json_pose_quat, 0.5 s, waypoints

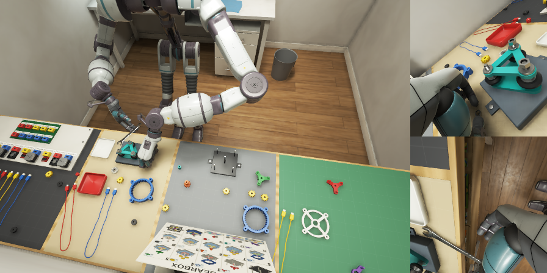R 476 -137 2, 46 89 -6, -3 -5 -100, 84, tips 21 6 153, 30 110 154, 6 110 155. L 666 45 1, -1 0 -100, -97 22 1, 11, tips 24 -36 133, 26 -81 135, 9 -54 93. Base. Camera 1069 439 984, -51 -13 -85, -18 98 -4
{"right": {"position": [0.476, -0.137, 0.002], "rotation": [0.667, -0.707, 0.171, -0.162], "gripper": 0.084, "thumb": [0.021, 0.006, 0.153], "index": [0.030, 0.110, 0.154], "middle": [0.006, 0.110, 0.155]}, "left": {"position": [0.666, 0.045, 0.001], "rotation": [0.003, 0.623, -0.782, -0.002], "gripper": 0.011, "thumb": [0.024, -0.036, 0.133], "index": [0.026, -0.081, 0.135], "middle": [0.009, -0.054, 0.093]}, "base": [0.000, 0.000, 0.000]}

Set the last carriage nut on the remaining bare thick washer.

{"right": {"index": [0.030, 0.111, 0.154]}, "left": {"gripper": 0.005, "thumb": [0.024, -0.040, 0.133], "index": [0.026, -0.075, 0.135], "middle": [0.009, -0.054, 0.092]}}
